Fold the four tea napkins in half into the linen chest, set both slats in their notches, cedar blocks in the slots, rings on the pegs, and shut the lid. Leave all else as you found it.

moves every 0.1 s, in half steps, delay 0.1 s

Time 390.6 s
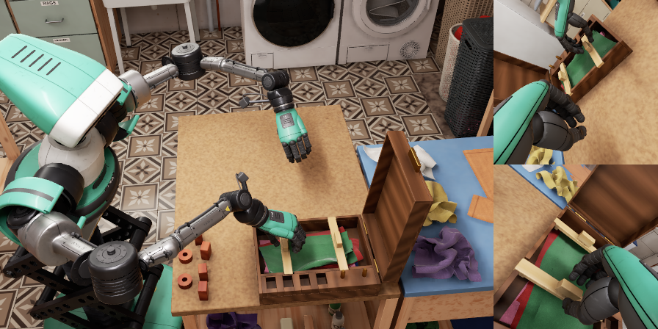C544 R516770465507600500599493507027t515526624i521568626m504568626r487568622l472570609e431707401 L525753527525597497489506599003t515462625i521444625m504444625r488443621l473441609e447719602

R496464499m500505499l500506500
R484458493i500504500m500504500e486478490
R471466485500502502500t500498500e478478482
R455472476e468482469
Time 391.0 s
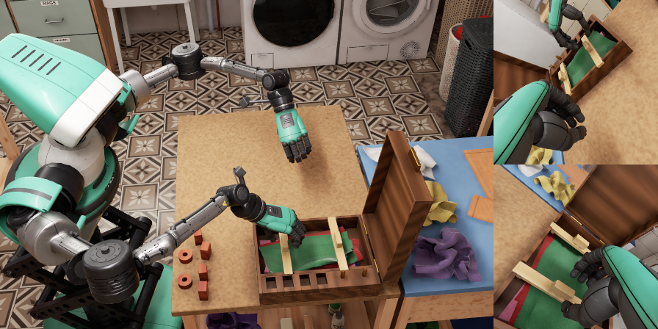C544 R513762463507600500600493507037t515521624i521573625m504573625r487573622l472576609e428703398 L525753527525597496489506599003t515462625i521444625m504444625r488443621l473441609e447719602

R444482470501502504500
R436488463499502504500
R432494460499504504500
R429500456499504504500
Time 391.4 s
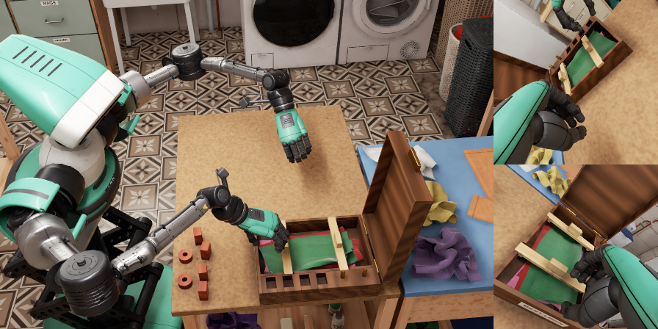C544 R502760457506600500600494505037t515521624i521573625m504573625r487573622l472576609e421702392 L525753527525597496489506599003t515462625i521444625m504444625r488443621l473441609e447720603

R429504454501504504500
R429504454501504506500e435510457
R429504454499504506500e432508460
R431504454e431510466
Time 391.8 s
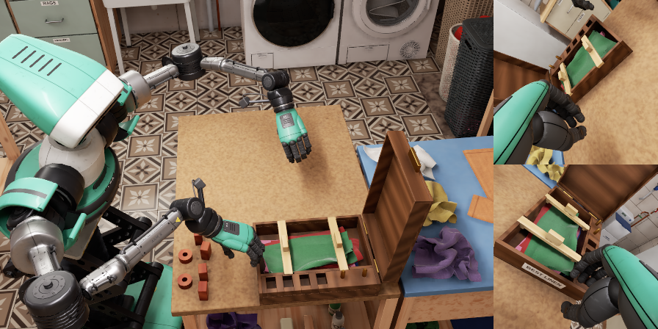C544 R485760446503600500600497502037t515521624i521573625m504573625r487573622l472576609e404704380 L525753527525597496489506599003t515462625i521444625m504444625r488443621l473441609e447719603

R431506458499502504500e429520466
R433512466501502504500
R435520475501502504500
R440524482498502502500
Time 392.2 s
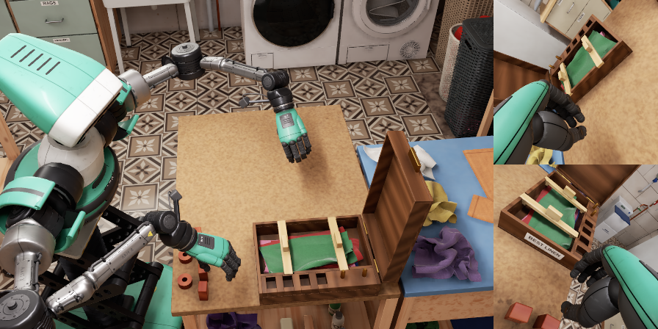C544 R472762440501600500600499500037t515521624i521573625m504573625r487573622l472576609e393708375 L525753527525597496489506599003t515462625i521444625m504444625r488443621l473441609e447719602

R447524487
R466530492
R485534497
R496524501
